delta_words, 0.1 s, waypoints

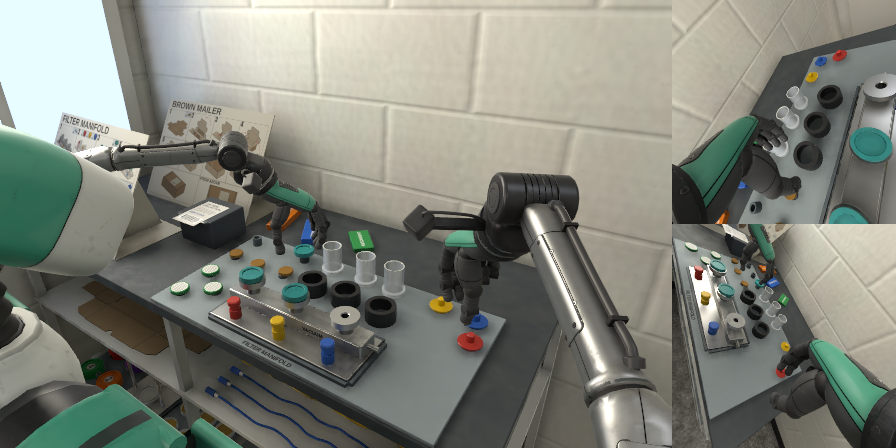R 155 379 507, 1 100 0, -9 0 100, 34, tips 15 22 124, 24 71 126, 6 72 125, -10 40 66, -22 39 60. L -81 449 801, 0 100 -2, -96 -1 -27, 57, tips 15 -11 125, 21 -83 125, 4 -83 126, -12 -83 122, -28 -85 109. Base. Camera 564, -1 45 89, 100 2 0

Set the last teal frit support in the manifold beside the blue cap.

R right 0 close 1t500500500i500500500m500500500r500500500l501501499 L down 29 away 97 tipaway 1 cw 1 open 1t501501500i500500500m500500500r500500500l500500500 B500500500
